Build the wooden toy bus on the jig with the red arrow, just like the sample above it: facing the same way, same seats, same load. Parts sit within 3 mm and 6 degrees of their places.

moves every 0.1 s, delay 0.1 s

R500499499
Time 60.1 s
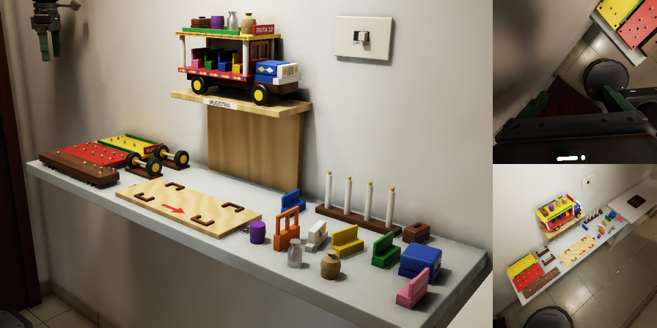C518 R350546640500600500509500400110e304448570

B500498501
B502494504
B504488508
B506482512
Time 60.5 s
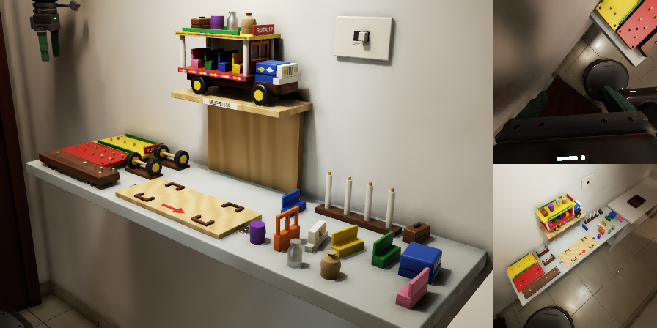C518 R350546639500600500510500400110e304448569

B507476516
B509470519
B511464523
B513460526
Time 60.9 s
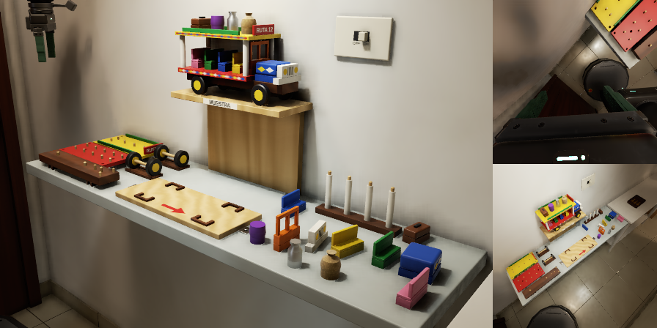C518 R350546631500600500515500401110e307448560

B515455530
B516451533
B517447535
B519443537
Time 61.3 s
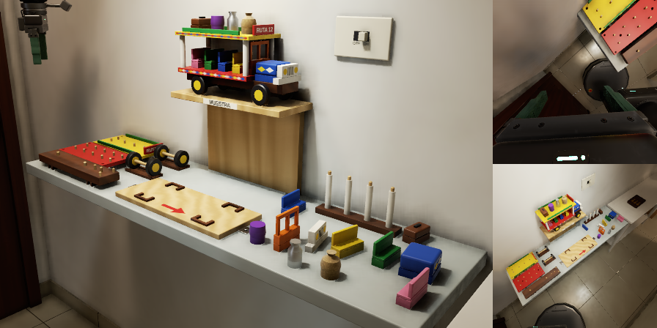C518 R350546618500600500524500403110e313448544

B520440539
B521437541
B522435543
B522433544
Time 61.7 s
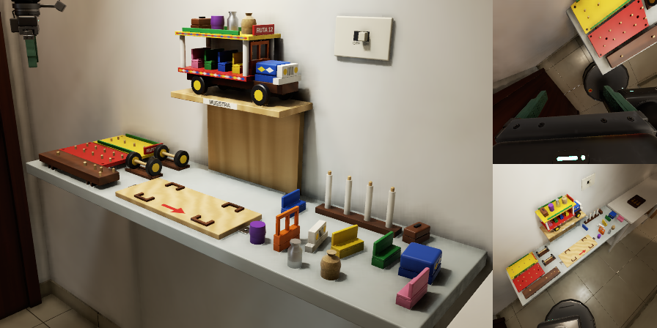C518 R352546600500600500536500407110e324448523

B522432545
B523432545
B524432545
B523432545
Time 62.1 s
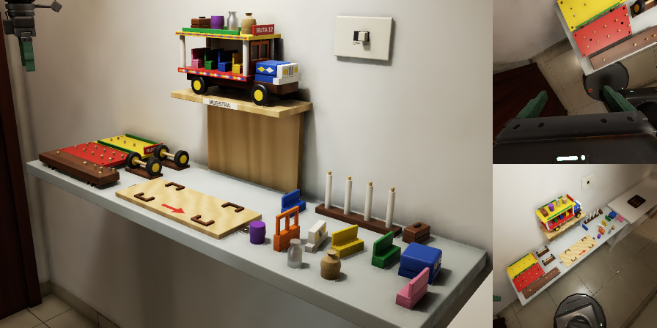C518 R357546579500600500550500413110e344448496

R501500499 B523433545
B522435543
B521437542
B520439540
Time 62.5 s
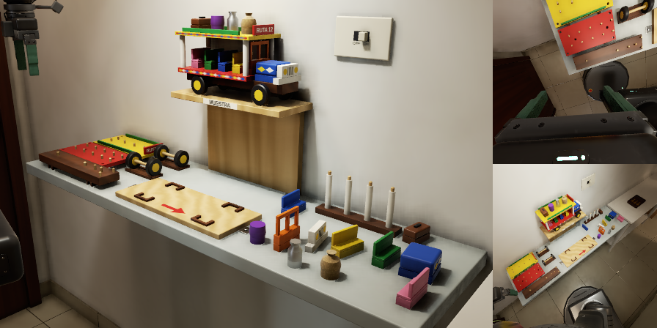C518 R364546564500600500560500420110e358448482

B519442538
B518445536
B517449534
B515453531
